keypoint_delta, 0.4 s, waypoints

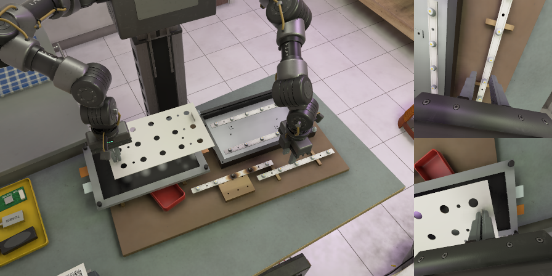R -276 905 594, 0 100 0, -93 0 -38, 1. L 249 974 640, 0 100 0, 37 0 -93, 28. Base. Camera 1053, -1 81 59, 100 1 0

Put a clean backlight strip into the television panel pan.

R500500500496500498505500502 L569506515500501501500501501 B500500500
